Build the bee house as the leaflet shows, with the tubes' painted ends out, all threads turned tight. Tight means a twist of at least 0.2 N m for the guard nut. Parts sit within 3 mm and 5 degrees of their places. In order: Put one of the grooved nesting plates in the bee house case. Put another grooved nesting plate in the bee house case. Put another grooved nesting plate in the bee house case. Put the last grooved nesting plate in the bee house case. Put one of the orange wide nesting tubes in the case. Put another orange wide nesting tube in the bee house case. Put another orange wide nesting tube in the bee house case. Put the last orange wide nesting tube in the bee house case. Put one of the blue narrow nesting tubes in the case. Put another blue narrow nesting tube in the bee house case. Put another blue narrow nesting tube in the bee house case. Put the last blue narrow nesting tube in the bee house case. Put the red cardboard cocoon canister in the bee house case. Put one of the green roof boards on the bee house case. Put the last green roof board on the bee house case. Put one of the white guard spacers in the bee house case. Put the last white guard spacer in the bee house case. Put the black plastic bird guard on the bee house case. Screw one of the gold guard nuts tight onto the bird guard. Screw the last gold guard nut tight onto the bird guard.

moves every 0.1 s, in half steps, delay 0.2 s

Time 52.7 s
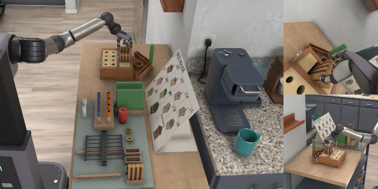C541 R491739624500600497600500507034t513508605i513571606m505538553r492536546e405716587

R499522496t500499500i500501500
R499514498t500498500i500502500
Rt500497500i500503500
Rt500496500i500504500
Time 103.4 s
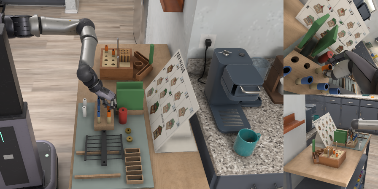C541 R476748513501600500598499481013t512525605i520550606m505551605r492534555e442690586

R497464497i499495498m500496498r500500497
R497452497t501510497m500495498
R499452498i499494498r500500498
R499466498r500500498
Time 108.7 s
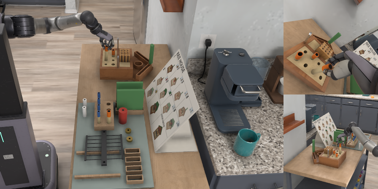C541 R465733613500600501600500498010t513528604i520550605m505550605r492536547e377719633

hold
hold
R498518499
R498540499499500502500
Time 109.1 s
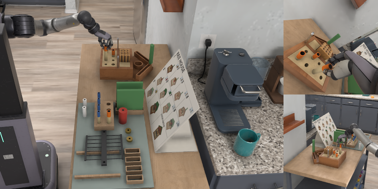C541 R465733614503600500600497498010t513528604i520550605m505550605r492536547e376720633

R498558499e486524485
R499562498t501507498i499496499m500496499e484528483
R499550498t500502500i500499500m500499500
R499536498t500499500i500501500m500501500
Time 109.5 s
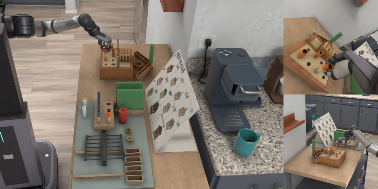C541 R465738614502600499600498498010t513527604i520550605m505550605r492536547e374722632

Rt500498500i500502500m500502500
R497508497t500497500i500503500m500503500
Rt500496500i500504500m500505500
Rt500496500i500506500m500505500r500499504
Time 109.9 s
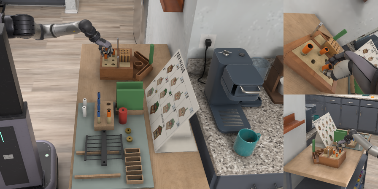C541 R465746614502600499600498498013t513526604i521551605m505552605r492536547e372725630

Rm500504500
Rr500499504
R499492498t500499500r500499505
R499476498m500501500
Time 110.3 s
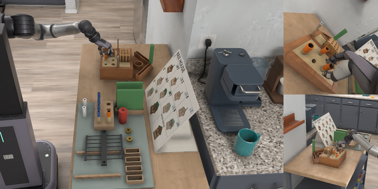C541 R465746614502600499600498498023t513522604i520557605m505557605r492535549e372725630

R499452496500502500500r500499504e519484512
R503422489500506500500r500500502e532472518
R512406472500510500500e553464520
R527410445500514500500e576460517
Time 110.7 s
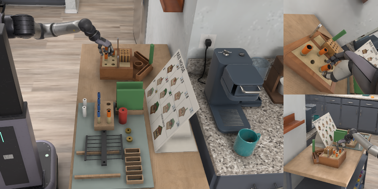C541 R465741614502600499600498498025t513521604i520558605m505558605r492533555e374722632

R541430418502516501500i499500500e596466506
R553458399502516501500e605476492
R560482389500514500500e606482480
R562496383500512500500e605484471
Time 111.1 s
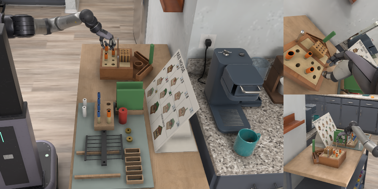C541 R469728607502600499600498491025t513521604i520558605m505558605r492534555e384717634

R560500382500512500500e603484462
R556500381500514500500e599482456
R553500378500514500500e594480451
R547500376500514500500e589478445
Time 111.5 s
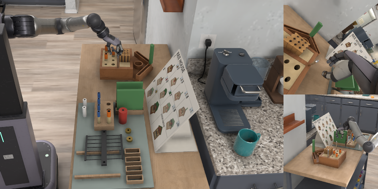C541 R480726587501600499598499483025t513521604i520558605m505558605r492534555e402714629

R540500374501514498500e582476441
R530500371501516498500e575474439
R518500370500516500500
R506500368500514500500
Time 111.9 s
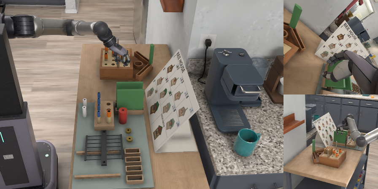C541 R489726566500600500597500475025t513521604i520558605m505558605r492534555e419710620

R493500369500514500500
R481502369500514500500
R468502369498514499500
R459502373498512499500
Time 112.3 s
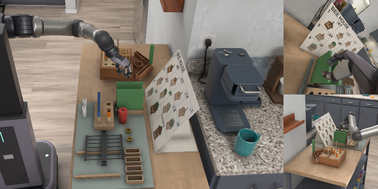C541 R491727544500600500594500466025t513521604i520558605m505558605r492534555e430704609

R454502376500512500500
R451506377500514500500
R453520386500514500500
R460544404500516500500
